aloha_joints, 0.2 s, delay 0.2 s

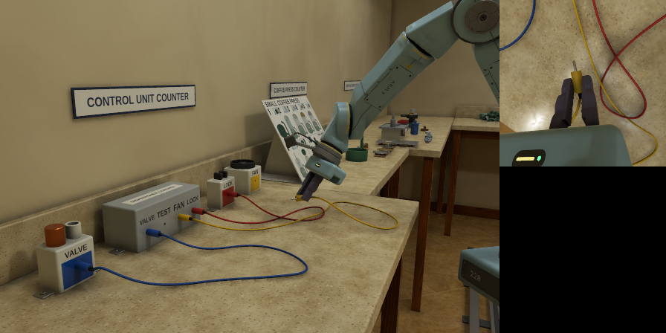R joints -6 29 -43 118 70 42 65, 547 -185 79, 55 4 -84, 13 -99 4, 12. Torso joints 462. Camera 867 686 336, -21 -95 -21, -98 22 0
[-0.108, 0.513, -0.746, 2.064, 1.225, 0.741, 1.128, 0.17, 0.462]

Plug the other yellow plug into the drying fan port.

[-0.010, 0.599, -0.831, 1.975, 1.252, 0.721, 1.286, 0.00, 0.462]
